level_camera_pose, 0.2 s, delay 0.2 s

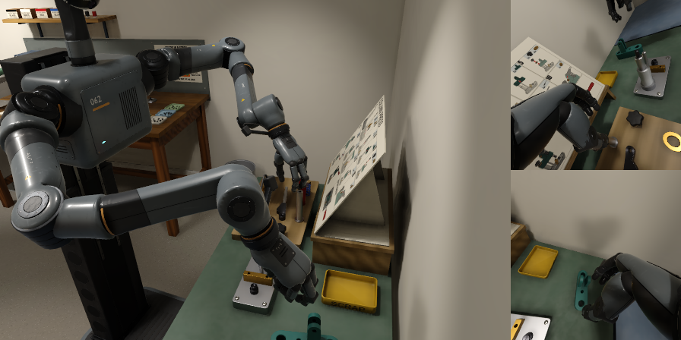R 38 532 517, -10 94 33, 81 27 -53, 52, tips 17 13 124, 27 81 125, 6 82 124, -13 40 66. L 76 565 940, 1 100 0, -60 0 80, 47, tips 16 -15 124, 26 -79 125, 6 -79 124, -13 -40 67. Base. Camera 742, -2 48 87, 100 4 0
R509633379490594533581527447052t500500500i500500500m500500500r500500500 L519641485501600500440500580047t500500500i500500500m500500500r500500500 B500500500

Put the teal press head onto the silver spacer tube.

R512633380494596526560525424052
